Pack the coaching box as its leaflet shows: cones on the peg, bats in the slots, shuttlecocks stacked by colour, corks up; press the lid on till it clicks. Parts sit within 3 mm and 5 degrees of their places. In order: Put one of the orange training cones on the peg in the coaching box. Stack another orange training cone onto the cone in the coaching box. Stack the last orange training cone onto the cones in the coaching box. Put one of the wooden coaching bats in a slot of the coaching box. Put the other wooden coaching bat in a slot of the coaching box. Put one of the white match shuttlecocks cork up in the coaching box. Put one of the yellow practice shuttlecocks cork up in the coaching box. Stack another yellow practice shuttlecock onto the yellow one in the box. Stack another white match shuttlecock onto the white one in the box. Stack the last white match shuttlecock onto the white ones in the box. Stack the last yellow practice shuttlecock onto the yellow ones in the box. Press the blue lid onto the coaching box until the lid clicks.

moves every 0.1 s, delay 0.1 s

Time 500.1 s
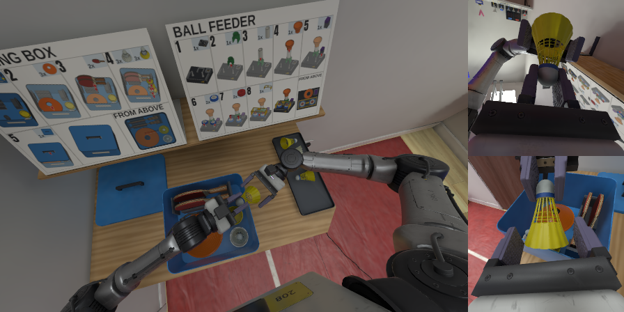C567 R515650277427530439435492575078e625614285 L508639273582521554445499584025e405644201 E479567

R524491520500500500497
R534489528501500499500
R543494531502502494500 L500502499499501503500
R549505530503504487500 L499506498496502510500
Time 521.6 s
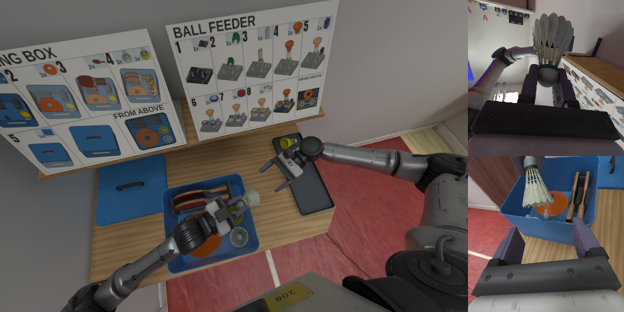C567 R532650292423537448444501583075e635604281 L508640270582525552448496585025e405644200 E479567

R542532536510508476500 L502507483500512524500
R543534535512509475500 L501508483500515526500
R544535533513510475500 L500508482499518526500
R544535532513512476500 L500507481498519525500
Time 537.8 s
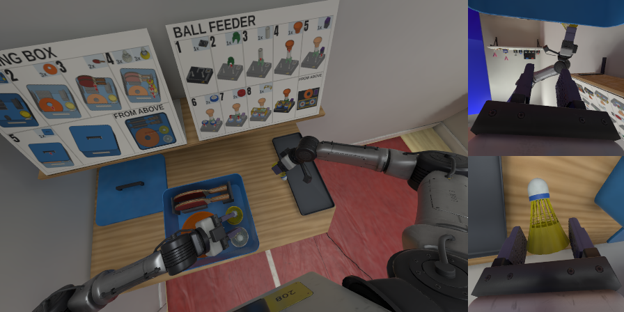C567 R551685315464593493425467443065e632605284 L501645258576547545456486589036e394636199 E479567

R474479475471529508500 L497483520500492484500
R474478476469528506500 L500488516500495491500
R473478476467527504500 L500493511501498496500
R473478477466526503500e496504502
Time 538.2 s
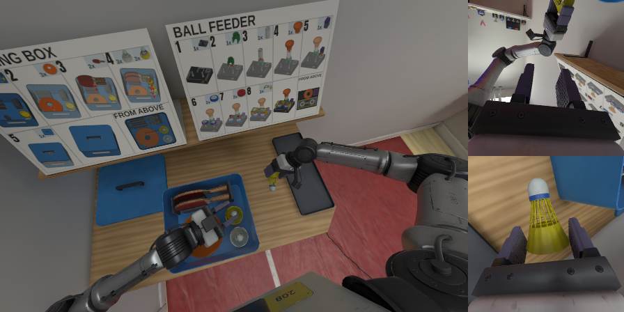C567 R540676304447581474416445500065e632607282 L499637266579528554444499583036e396639195 E479567

R474478476465524501500
R474477476465522500500
R474476475464520499500
R473475474464518498500
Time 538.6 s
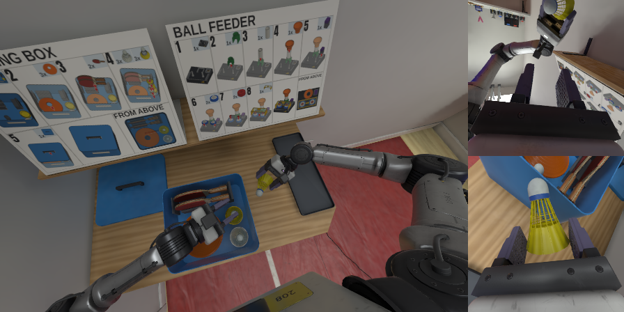C567 R528666293434563459427460556065e630609283 L499637267579527555443499582036e396639195 E479567

R473474472468513497500
R475474471475509498500
R481479476485506499500
R487485483493503499500
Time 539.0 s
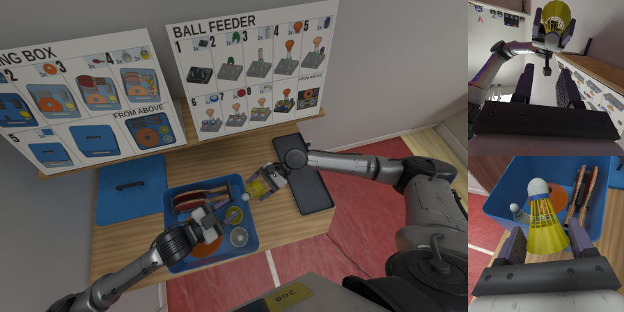C567 R517655281426544449441495581065e627613283 L499637267579527555443499582036e396639195 E479567

R493492492
hold
hold
hold
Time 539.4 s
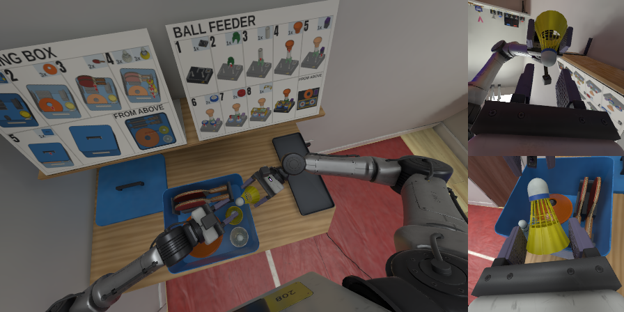C567 R513651277425541448443501582065e626613284 L499637267579527555443499582036e396639195 E479567

L506502505500501499500
R500500500 L512503510500502499500
L515503512
L514504510500501500500
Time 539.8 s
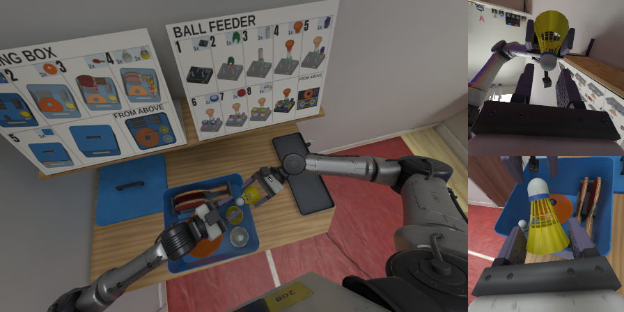C567 R513651277425541448443500582065e626613284 L502637269580526554445499583036e398640198 E479567

L512504507
L509503506
L507502505
L505501503
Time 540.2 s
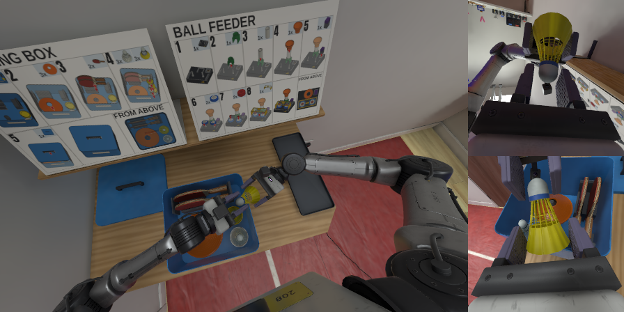C567 R513651277425541448443500582065e626613284 L507639273581526553445499584036e403642203 E479567

L503501502
hold
hold
L499500500500500500486
hold
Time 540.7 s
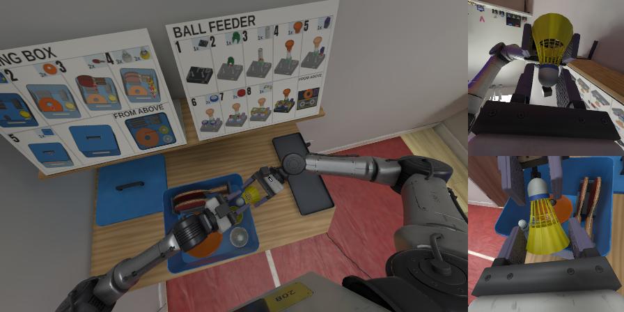C567 R513651277425541448443500582065e626613284 L508639273581526553445499584036e404643204 E479567

hold
hold
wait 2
L500500499500500500496
hold
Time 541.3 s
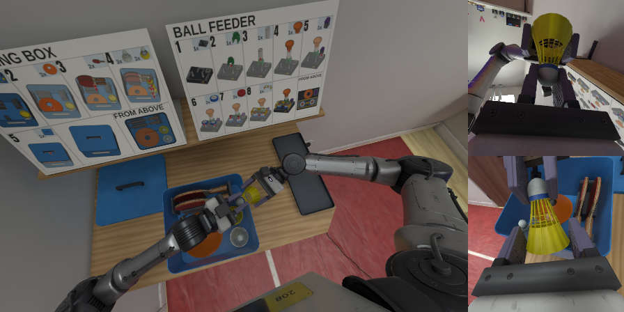C567 R513651277425541448443500582065e626613284 L508639273581526553445499584025e404643204 E479567

hold
R500500500
hold
R500500500500500500513
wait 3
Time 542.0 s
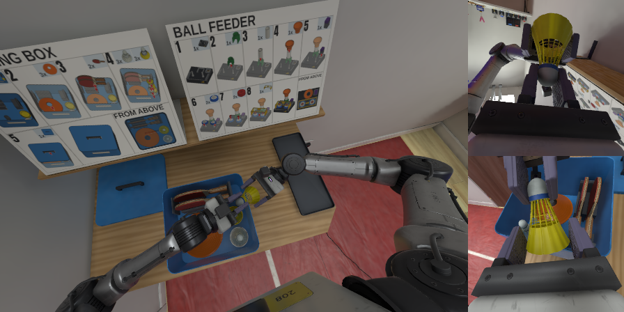C567 R513651277425541448443500582065e626613284 L508639273581526553445499584025e404643204 E479567

hold
hold
R501499501
R508496505
R516491511
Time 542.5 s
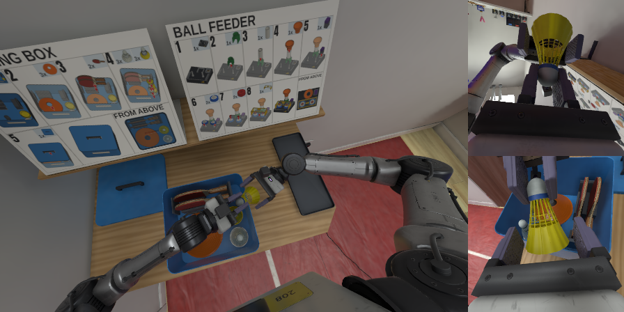C567 R514651277425541448443500582078e626613284 L508639273581526553445499584025e404643204 E479567

R526486517
R533483521 L501500500500500501500
R539484515 L500503499498501506500
R543487505 L498507497495503512500
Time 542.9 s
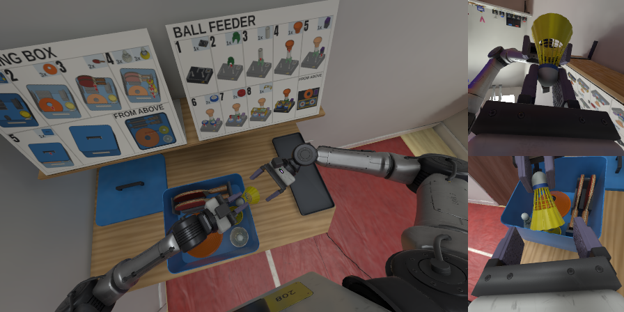C567 R524645284425541448443500582078e633605282 L508639273581526553445499584025e404643204 E479567

R546493491 L497510495492506520500
R547497480 L497511494490508526500
R546499476 L497511494489509528500
R543499477 L496511493487511529500
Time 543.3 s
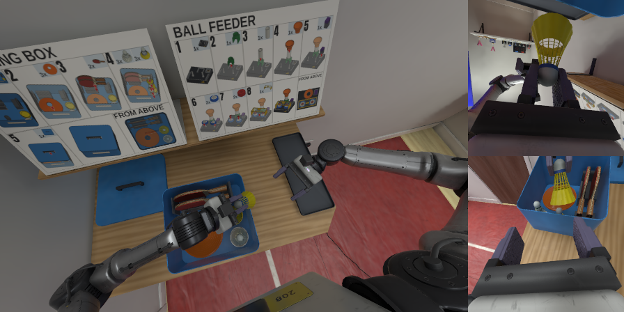C567 R543642281425541448443500582078e646589273 L507643271574552543453494588025e402638215 E479567

R533499482 L495510493486512528500
R521500488 L495509494487512526500
R510500494 L496508494489510520500
L497506494492507513500
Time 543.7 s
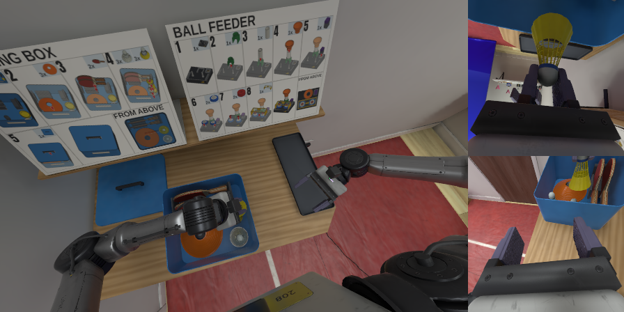C567 R558641273425541448443500582078e651574267 L505648268551584520470496595025e406629236 E479567

hold
L499501499498501502500
hold
L500500501500500500500
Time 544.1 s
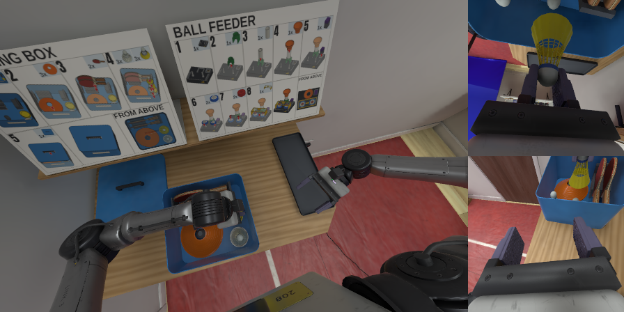C567 R559641273425541448443500582078e651573267 L504649267541590510476500597025e408627241 E479567

hold
hold
L500512500500500499500
L501525500500500498500
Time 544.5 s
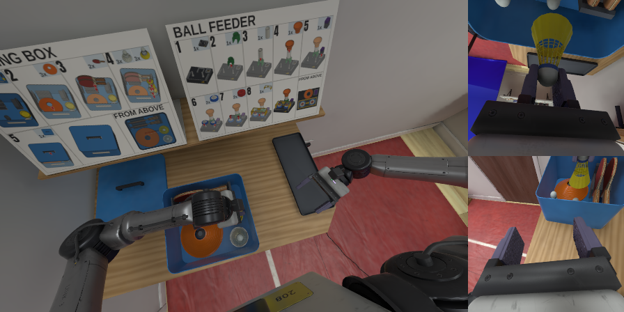C567 R558641273425541448443500582078e651573267 L504650267542590510477500597025e408627241 E479567

L501540499
L500548500500500499500
L500547500
L500539500
